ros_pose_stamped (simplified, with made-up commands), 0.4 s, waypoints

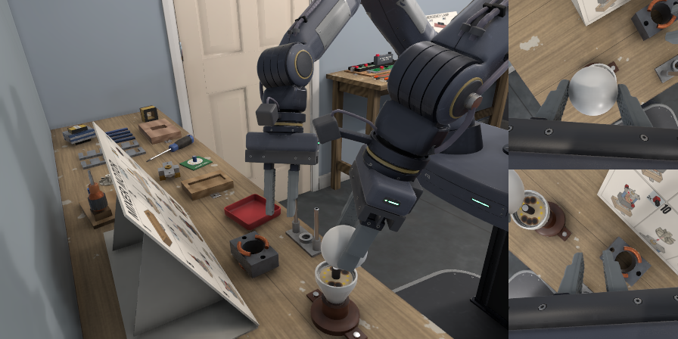R 606 22 133, 23 30 -93, 80 -60 0, 23. L 578 159 144, 30 -20 -93, -51 -86 2, 58. Camera 821 484 449, -32 -84 -43, -92 39 -7
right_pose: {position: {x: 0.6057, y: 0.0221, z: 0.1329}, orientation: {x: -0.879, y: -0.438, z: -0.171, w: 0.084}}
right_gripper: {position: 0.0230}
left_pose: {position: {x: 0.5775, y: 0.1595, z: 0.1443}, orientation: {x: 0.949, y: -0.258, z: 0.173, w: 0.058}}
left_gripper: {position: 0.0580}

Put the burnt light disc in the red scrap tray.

right_pose: {position: {x: 0.5669, y: 0.1247, z: 0.1475}, orientation: {x: -0.869, y: -0.454, z: -0.176, w: 0.092}}
left_pose: {position: {x: 0.5661, y: 0.2507, z: 0.1985}, orientation: {x: 0.952, y: -0.250, z: 0.172, w: 0.047}}
left_gripper: {position: 0.0520}
